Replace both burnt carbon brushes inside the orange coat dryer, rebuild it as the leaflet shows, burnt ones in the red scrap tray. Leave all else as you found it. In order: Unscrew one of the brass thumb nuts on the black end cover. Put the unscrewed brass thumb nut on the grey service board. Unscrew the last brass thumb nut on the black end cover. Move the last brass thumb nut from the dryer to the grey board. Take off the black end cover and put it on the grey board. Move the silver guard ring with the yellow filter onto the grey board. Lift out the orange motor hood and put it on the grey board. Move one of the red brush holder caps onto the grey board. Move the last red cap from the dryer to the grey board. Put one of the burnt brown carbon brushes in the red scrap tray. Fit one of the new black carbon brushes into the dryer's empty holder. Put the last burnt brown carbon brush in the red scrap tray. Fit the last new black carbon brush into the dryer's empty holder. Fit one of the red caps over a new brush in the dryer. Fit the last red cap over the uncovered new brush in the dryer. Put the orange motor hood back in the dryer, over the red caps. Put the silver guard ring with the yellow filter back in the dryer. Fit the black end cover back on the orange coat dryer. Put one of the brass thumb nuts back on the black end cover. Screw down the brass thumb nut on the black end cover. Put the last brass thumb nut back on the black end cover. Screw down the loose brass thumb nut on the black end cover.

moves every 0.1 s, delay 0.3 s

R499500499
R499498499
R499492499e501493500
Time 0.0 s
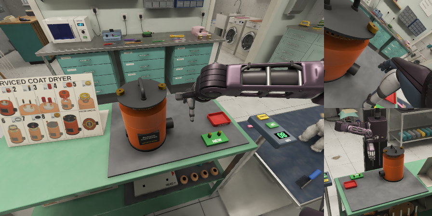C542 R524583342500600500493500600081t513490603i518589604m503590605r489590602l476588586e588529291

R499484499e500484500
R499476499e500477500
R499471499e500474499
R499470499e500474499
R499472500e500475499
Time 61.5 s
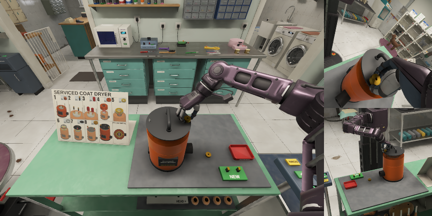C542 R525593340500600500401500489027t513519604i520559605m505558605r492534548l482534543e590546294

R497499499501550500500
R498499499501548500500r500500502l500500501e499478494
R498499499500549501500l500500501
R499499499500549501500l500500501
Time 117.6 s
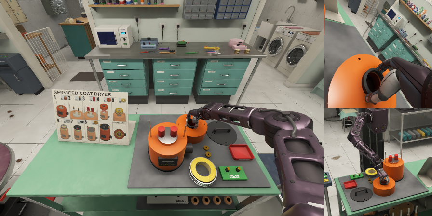C542 R543641378500600500465500594064t512499604i520576605m505576605r492536547l482535543e579567303

Rm500504500r500498506l501498505
R500491498r500499503l500500503
R499478498l500500502
R499463498500499500500t500513500i500488500m500488500r500500504l500499503
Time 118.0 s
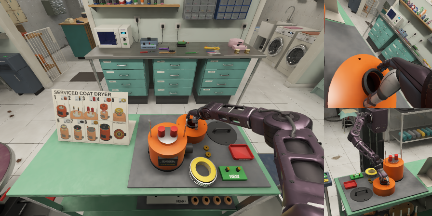C542 R543641378500600500465500594079t512493604i520585605m505585605r492534551l482533547e578567303

R498453497500498500500i500487500
R498447496500496500500t500511500i500489500m500489500
R497443496500496500500t500502500i499500500m500499500
R497442496500495500500t501506500i499496500m500495499r500500499l500500499e508471494
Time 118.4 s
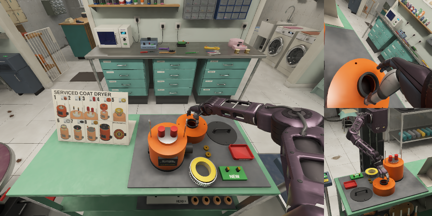C542 R543629377500600500464500593059t512503605i520575605m505576605r492534555l482533550e582561301

R497442495500495500500t500505500i500496500m500495500r500500499l501500500
R494444491499495499500t500504500
R489446485499495499500t500503500
R483454476500495500500t501512499i500495500m500495499r500500499l500501499
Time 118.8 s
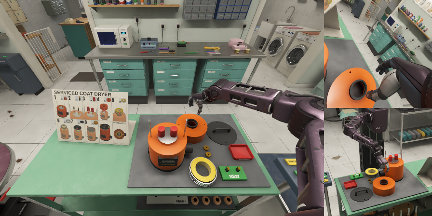C542 R542608376500600501458499591047t513510605i519570605m505570605r492534555l482533550e586550299

R476463466500495500500t500504500i500497500m500497500r500500501l500501500
R470475458500495500500t500498500i500499500m500501500r500500501e508484489
R466485454499495500500m500502500l500500501e506485490
R464493453499495500500m500502500
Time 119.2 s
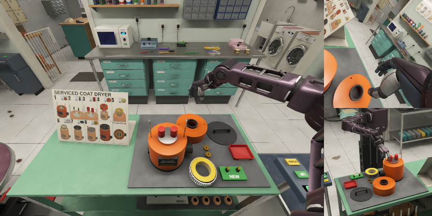C542 R535588366501600501451500587035t513517604i520566606m505565605r492534555l482533550e589542295

R463499454499495500500t500498500i500501500
R464508458499495500500
R464520464499495501500
R471528475499496501500
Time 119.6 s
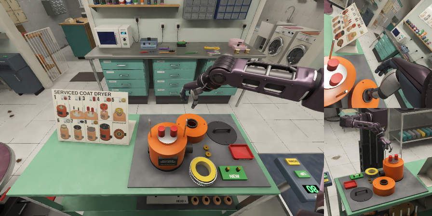C541 R523585351501600501446500584042t513512605i520566606m505567605r492534556l482533550e591537292

R482531486
R493524494500499500500
R498513497
hold
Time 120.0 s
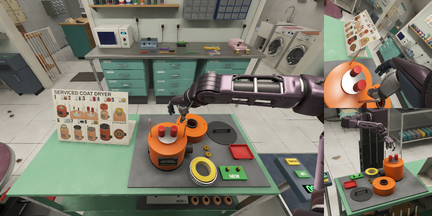C542 R513596340500600500442501582043t513512605i520567606m505567605r492534556l482533550e588540295

R499500499
hold
hold
hold
R499500500
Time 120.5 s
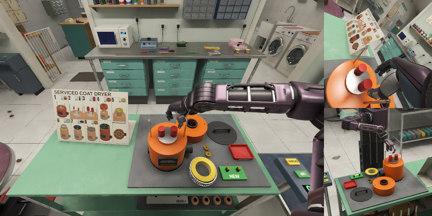C542 R512598340500600500442500581043t513512605i520567606m505567605r492534556l482533550e588542296

hold
R499500500
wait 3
R499513499e498503502
R499526499500501500500
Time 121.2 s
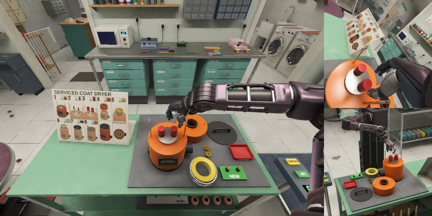C542 R512598340500600500442500581043t513512605i520567606m505567605r492534556l482533550e588542296

R499530499
R499525499t500505500i500495500m500495500
R499516498
R499508498t500505500i500494500m500495500
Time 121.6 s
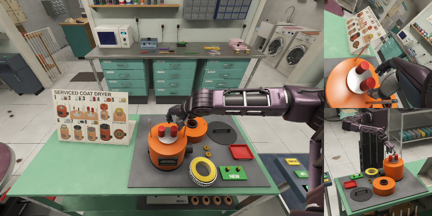C542 R512605340500600500443500582043t513512605i520567606m505567605r492534556l482533550e587545297

Rt500505500i500494500m500495500
Rt500504500i500494500m500495500
Rt500504500i500494500m500495500
Rt500505500i500499500m500495500
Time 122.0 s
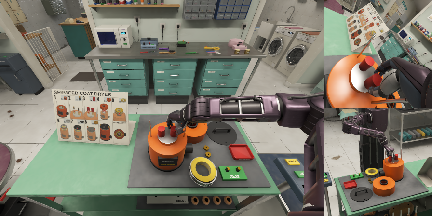C542 R512610340500600500443500582029t513518605i520559606m505560605r492534556l482533550e587548298

R499500499t500501500i500498500m500499500
Rt500510497i499493498m500496498r500500499l500500499
Rt501520494i498488497m500491496r500500497l500500498
hold
Rt501519494i498488497m500490497l501500498
R499496499t502520494r500500498l501500498
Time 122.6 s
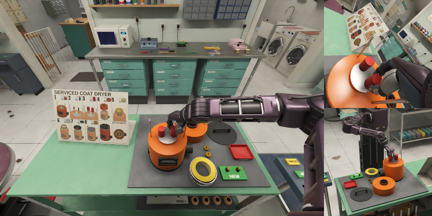C542 R512610340500600500443500582023t513521604i520556606m505557605r492534555l482533549e587548298

R500491499r500500498
R499482499t502522493i498487496m499489496r500500498l500500498
R499474499t502524491i498486495m499488495r500500498l500500498
R499468499t502525491r500500498
R499462499500502500500m500488495r500500498l500500498e500479495
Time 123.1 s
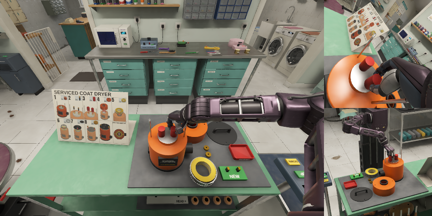C542 R512607340500600500443500582022t513522604i520556606m505557605r492534551l482533547e587547297

R501455499500504500500t502526490r500501498e502474492
R505448500500506500500i498486495l500501498e503472489
R519455501500507499500
R539474503500508499500
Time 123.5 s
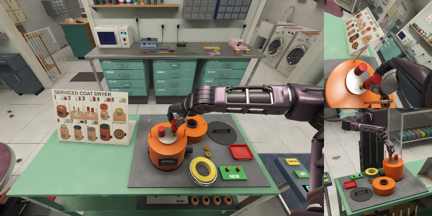C542 R512593340500600500445500583022t513522604i520555606m505557605r492534549l482533544e588539295

R555492505500508500500r499501499l500501500
R561504506499508500500
R559512505499508500500
R555520503500508499500
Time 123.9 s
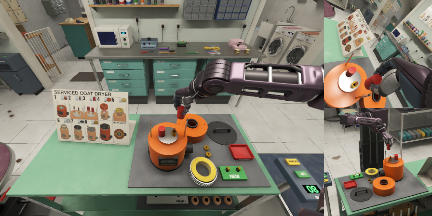C541 R523581341500600500452500588021t513522604i520555605m505557605r492535548l482534543e596536287

R551529501500508499500e522519470
R545537499500508499500
R539544497500508500500
R534550496500508500500
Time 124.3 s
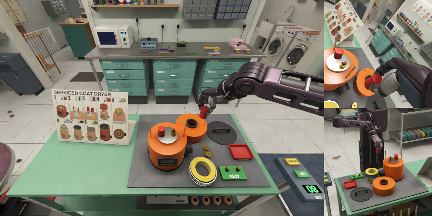C541 R548588343500600500463500593021t513522604i520555605m505557605r491535547l482535543e605544275

R531552495501508499500
R529554494500508499500
R528554494500508500500
R528554494500507500500
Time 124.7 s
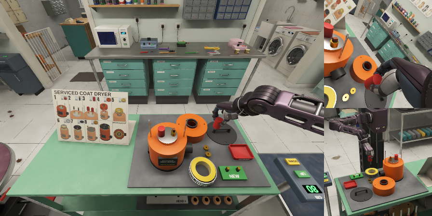C541 R561604342500600499472500596021t513522604i520555605m505557605r491535547l482535543e610552267

R529553495501507500500
R529553495501507499500e499511502
R525547495500507500500e498509504
R520538496500506500500e497509506
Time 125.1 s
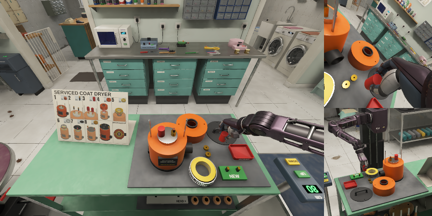C541 R574628340500600500483500599021t513522604i520555605m505557605r491535547l482535543e611557264

R513525497
R505511498
hold
hold
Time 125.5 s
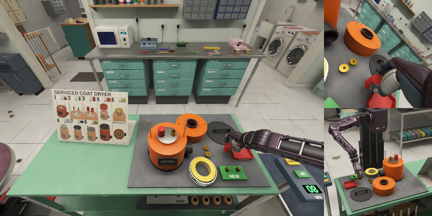C541 R582643338500600499491501600021t513522604i520555605m505557605r491535547l482535543e610561266

hold
hold
R499506500
R499513500
R499516500
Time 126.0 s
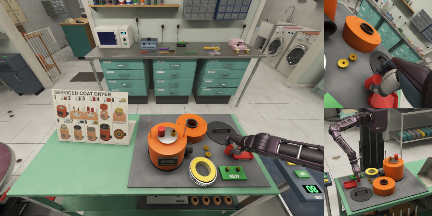C541 R583645338500600500491500600021t513522604i520555605m505557605r491535547l482535543e610561266

R500515500t501520494i499490497m500490496
R499510499t500507498i500496499m500497499
R499505499t500499500i500501500m500501500
Rt500497500i499503500m500503500
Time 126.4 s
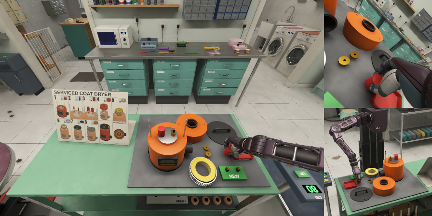C541 R583650338500600500491500600022t513522604i520555605m505557605r491535547l482535543e609564269

Rt500496500i499505500m500505500
Rt500491500i500511500m500510500r500500501l501498502
Rt500493500i500508500m500507500r500499505l500499502
Rt500496500r500500504l500499505
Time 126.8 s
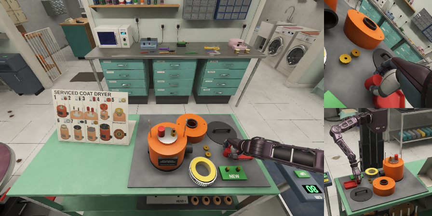C541 R583652338500600500491500600028t512518604i520559606m505560605r491535547l482535543e608564269

R499495500r500500502l500499504
R498481500m500499500r500498503l500500503
R495466500t500499500m500501500r500498503
R487455502500499500500l501500501
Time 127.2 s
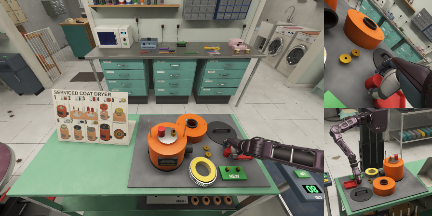C541 R583651338500600500491500600042t512512604i520567606m505567605r491535552l482533548e608564269

R479450503500497500500m500501500
R474447505500496500500r500501501
R472446505500496500500l500500501
R471446505500496500500
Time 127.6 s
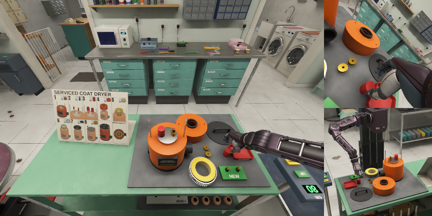C541 R579636339500600500489500599043t512511604i520567606m505567605r491533554l482533549e610559265

R472447505499496500500
R471445506499496500500e495482510
R470447505500497500500e493480514
R465450504500496500500e491479517
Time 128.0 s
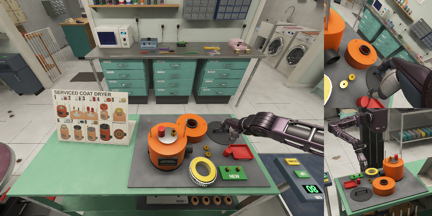C541 R567612341500600500484500599043t512511604i520567606m505567605r491534555l482533550e611555265

R459456502500496500500
R452462501500496500500
R447471500500496500500
R442481498500496500500
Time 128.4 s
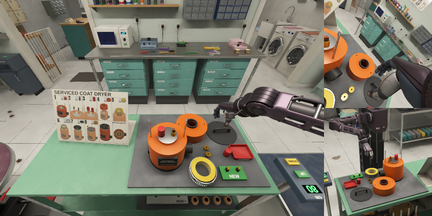C541 R554593343500600500479500598043t512511604i520567606m505567605r491534555l482533550e607547271

R440488496500496500500e471480534
R438492495500496500500e467481535
R439495494500496500500e463483534
R439497494500496500500e460487533
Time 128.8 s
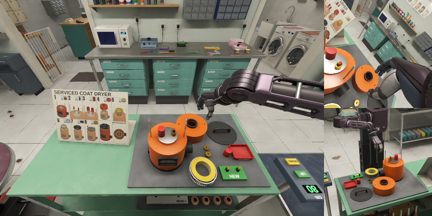C542 R534587342500600500474500597043t512511604i520567606m505567605r491534555l482533550e598539284

R441503494500496500500e458491531
R445515496500496500500e457500530
R455527497500497500500e465508525
R473531498500498501500
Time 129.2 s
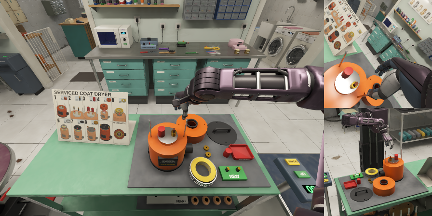C542 R511586341501600500469500595043t512511604i520567606m505567605r491534555l482533550e582533298

R487528498
R496517499
R499506499
hold
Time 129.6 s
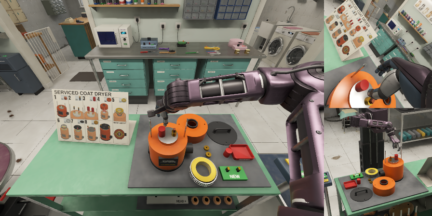C542 R499596340501600499466501594043t512511604i520567606m505567605r491534555l482533550e573538305

hold
R499512499
R500524499
R500529498
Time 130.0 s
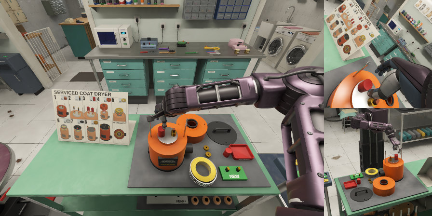C542 R499598340500600500466500594043t512511604i520567606m505567605r491534555l482533550e572539306

R499524499t500505500i500495500m500495500
R499516499
R499508499t500505500i500494500m500495500
Rt500504500i500494500m500495500
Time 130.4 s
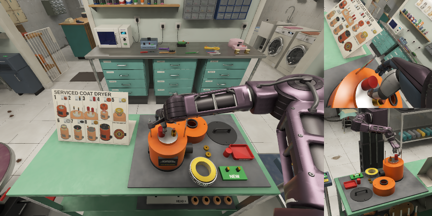C542 R499608340500600500466500594041t512512605i520566606m505566605r491534555l482533550e571545307

Rt500504500i500494500m500495500
Rt500504500i500494500m500495500
Rt500505500i500499500m500495500
Rt500502500m500499500
